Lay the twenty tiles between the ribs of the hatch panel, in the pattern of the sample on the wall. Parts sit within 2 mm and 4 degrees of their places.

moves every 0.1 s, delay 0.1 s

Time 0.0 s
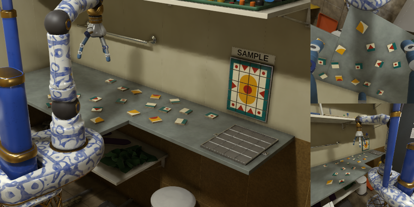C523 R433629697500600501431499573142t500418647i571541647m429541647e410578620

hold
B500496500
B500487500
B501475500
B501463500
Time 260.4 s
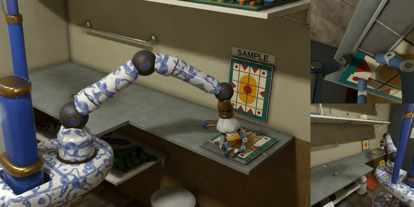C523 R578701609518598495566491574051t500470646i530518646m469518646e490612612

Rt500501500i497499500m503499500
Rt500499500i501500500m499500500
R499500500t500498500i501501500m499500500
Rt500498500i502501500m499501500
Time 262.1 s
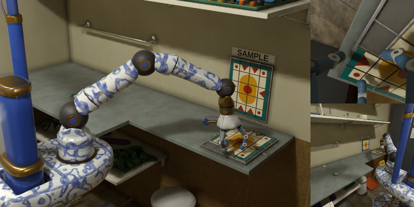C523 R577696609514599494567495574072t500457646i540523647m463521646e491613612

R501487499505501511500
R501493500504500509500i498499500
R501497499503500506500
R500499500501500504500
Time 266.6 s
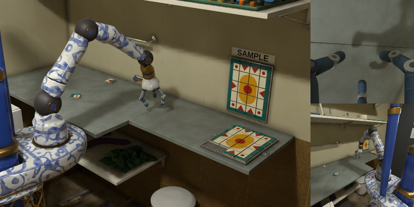C523 R496693721519594527588472538070t500457646i537522647m463521646e426593665

R466500557508507499500
R466500557508507499500
R466500556508507498500
R466500556508506498500
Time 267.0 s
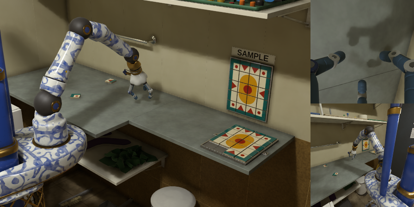C523 R481693745523591535591467525070t500457646i537522647m463521646e418595674

R466500556508506499500
R466500557508507499500
R466500557508507499500
R466500557508506499500
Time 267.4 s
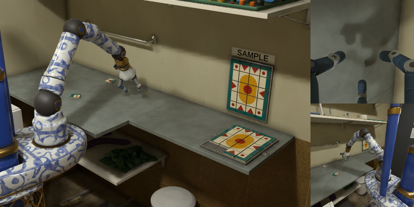C523 R467693769528586542592464513070t500457646i537522647m463521646e408600686

R466500556509506499500
R466500556509506499500
R466500556509506499500
R467500556509506500500
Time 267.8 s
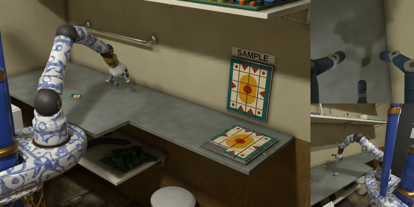C523 R453693793532581549593463500070t500457646i537522647m463521646e396610698

R467500556509506500500
R467500555509506499500
R471501548508505499500
R477501539507504500500
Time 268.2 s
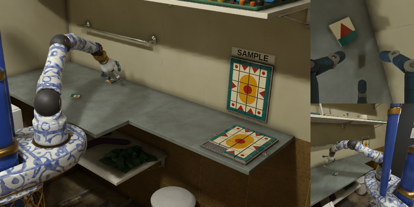C523 R439693816536575555593464488070t500457646i537522647m463521646e387627709

R485500527505502500500
R492500516504501500500
R497500508
hold
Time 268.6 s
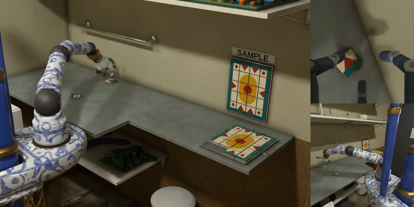C523 R433693826538572558592466482070t500457646i537522647m463521646e387636712

hold
hold
R501508499500501500500
R502517499
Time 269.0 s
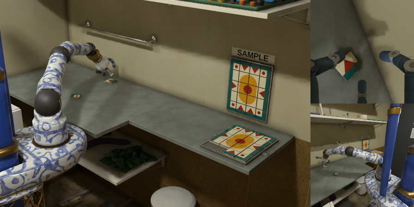C523 R433693826538572558592466482070t500457646i537522647m463521646e387636712

R501520499
R500518499
R500514500
R500510500
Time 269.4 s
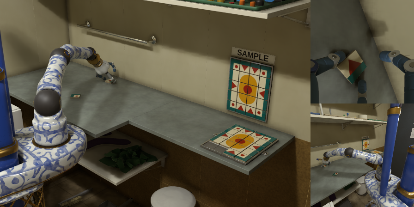C523 R433701826539572558592466482069t500458646i537522647m463521646e386639713

R501507500
R501507500499500499500t500504501i495497500m504497501
Rt500509501i490494500m508494501
Rt500510501i490494500m509493500
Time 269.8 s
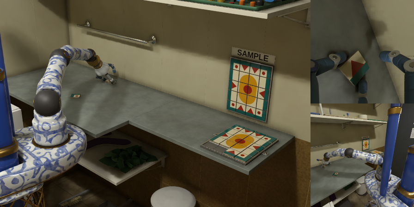C523 R433701826538572559592466482064t500461646i535521647m465522646e386640713

Rt500511501i490494500m510493500
Rt500499500i499499499m502496499
Rt500502498i497498498m506493497
Rt500504497i495497497m510490495
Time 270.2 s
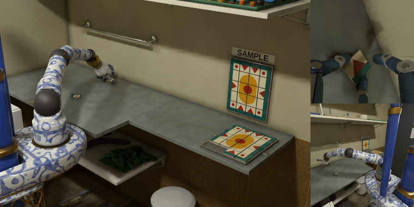C523 R433701826538572559592466482051t500467647i526515646m469521647e386640713

Rm509492497
Rt500508499i495497499m509491497
hold
hold
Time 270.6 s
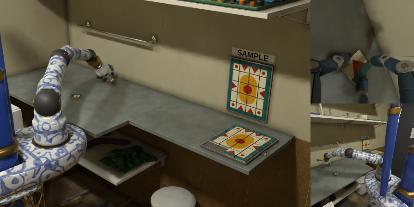C523 R433702826538572559592466482046t500466645i521512644m471520646e386640713

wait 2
R502503499m507489498
R502501498
R500500496498500500500
R497500492
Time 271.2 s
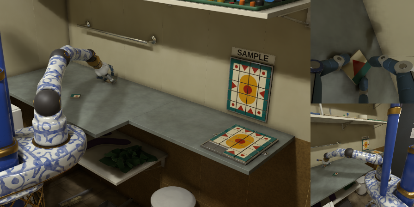C523 R433702826538572558592466482045t500467646i520511644m471520647e386639713

R492500486497500501500
R487500481495500502500
R484500475494500503500
R482500471493500504500
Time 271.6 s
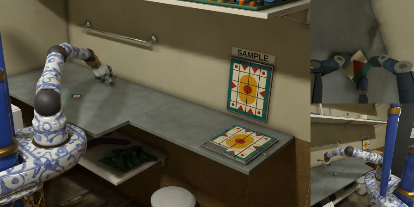C523 R429702820536575555593467483045t500467646i520511644m470520647e381631710

R480500468492500505500m508488496
R478500467492501505500
R477500465492501505500
R478500465492500505500
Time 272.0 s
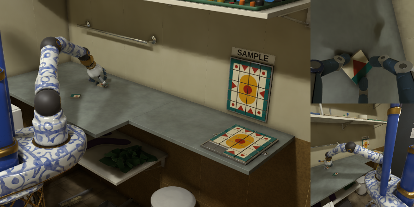C523 R420702806531582547595472486045t500467646i520511644m471520647e376619704

R479500467492500505500
R481500470492500504500
R482500474493500504500
R485500478494500504500
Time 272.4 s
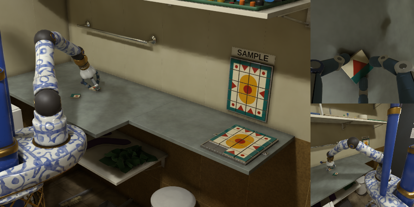C523 R412702792526588539597477489045t500467646i520511644m471520646e373611697

R490500484
R494500489497501501500t500506498m506493498
Rt500502500m502497500
R499500499t500499500m499500500
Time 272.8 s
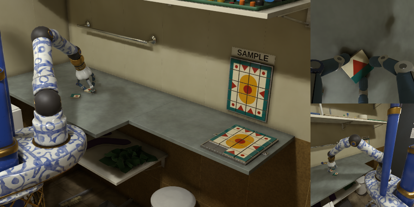C523 R408702786523591534597479489045t500466646i520511644m471520646e372609695

Rt500499500i501501500m499500500
Rt500498500i502501500m498500500
Rt500497500i503502500m498501500
Rt500494500i508504501m495502500
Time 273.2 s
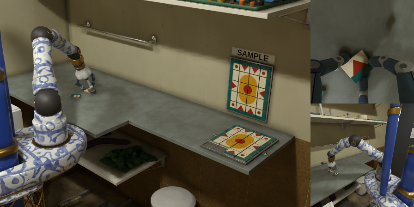C523 R408702786523591534597479489048t500465646i521512644m469521647e372609695

Rt500489500i514508502m492503500
Rt500489500m494501500
Rt500490500i510506502m498499500
Rt500492500i505503501m500498500
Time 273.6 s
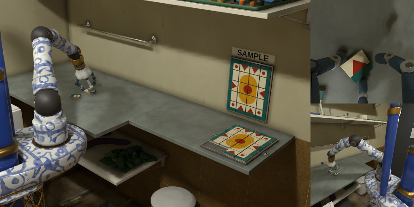C523 R408702786523591534597479489067t500457646i533519646m463523647e373609695

hold
hold
Rt500499501i499500500m501499500
Rt500504500i495497499m506496499
Rt500508500i490495498m510494498
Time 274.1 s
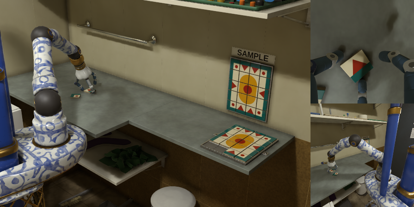C523 R407702786523591534597480489069t500455646i535520646m464521647e373609695

Rt500502501i502501500m499501500
hold
Rt500497501
hold
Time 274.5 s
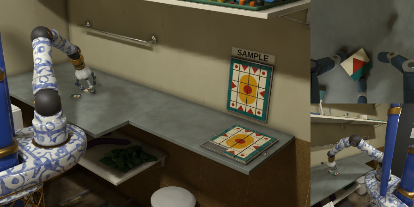C523 R407702786523591534597479489067t500459646i536521646m464521647e373609695

R500500500t500495501i503502500m497501500
R500496500t500494501
R500492500499498500500t500494500m498501500
R500488500497496500500t500497500
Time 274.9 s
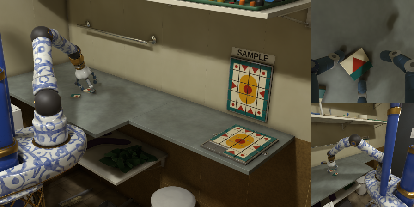C523 R407701786523591534597479491074t500454647i539522646m462522647e373608695

R500486500495492499500t500501499
R500487501492487499500
R501491501490481499500
R501495501487476500500
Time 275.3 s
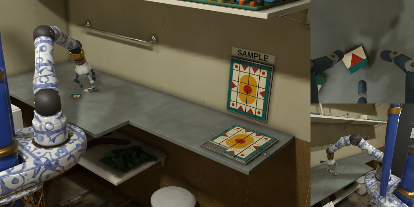C523 R407696786519594528597478511074t500455646i539523646m461522647e377607695

R500498501486473500500
R500499501486472501500
R500500501486471502500
R500500501487471504500
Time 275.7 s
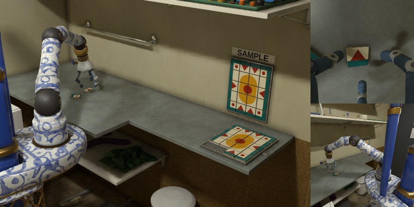C523 R407695786510598514584484552074t500455646i539523646m461522647e386612700

R500501501488473505500
R500500500491477504500
R500500500493482504500
R500500500495488503500
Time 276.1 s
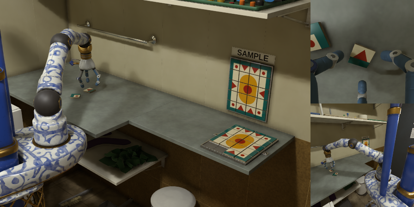C523 R407695786502600502562497578074t500455646i539523646m461522647e392620705

R501501501497493502500
hold
hold
hold
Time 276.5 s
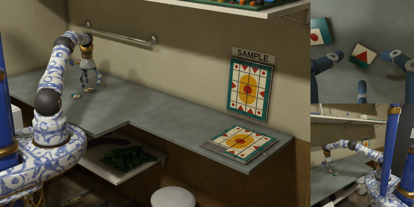C523 R407696786500600500557500582074t500455646i539523646m461522647e393623707

R499508499
R499515498501500500500
R500518498
R500516499
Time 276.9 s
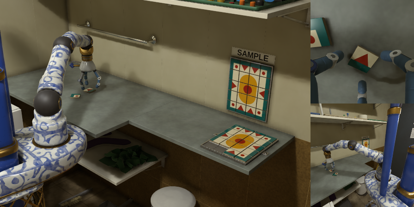C523 R407700786500600501557500582074t500455646i539523646m461522647e393623707

R500513499
R500509500
R500504500
hold
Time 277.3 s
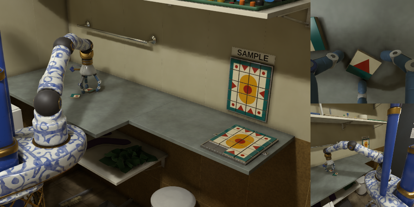C523 R407704786500600501557499582074t500455646i539523646m461522647e393624707

hold
Rt500502500i498499500m502499500
Rt500508500i493496500m507496500
Rt500512500i490494500m510494500
Rt500512500i490494500m510494500
Rt500512500i490494500m511494500
